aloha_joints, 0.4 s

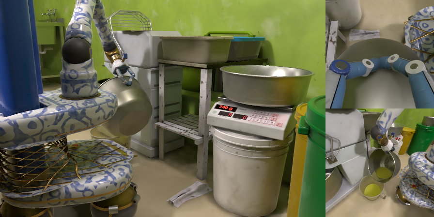R joints -51 39 -11 107 -26 70 -90, 382 130 514, -3 -71 -71, -85 39 -35, 0, tips 0 -6 141, 6 2 142, -9 4 147. Torso joints 135. Camera -414 -1027 769, 64 72 -26, 75 -66 1
[-0.898, 0.674, -0.190, 1.873, -0.447, 1.223, -1.568, 0.00, 0.000, -0.006, 0.141, 0.006, 0.002, 0.142, -0.009, 0.004, 0.147, 0.135]

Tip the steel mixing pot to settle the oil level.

[-0.862, 0.618, -0.206, 1.955, -0.478, 1.163, -1.585, 0.08, 0.000, 0.003, 0.135, -0.012, -0.008, 0.128, 0.020, -0.011, 0.123, 0.136]
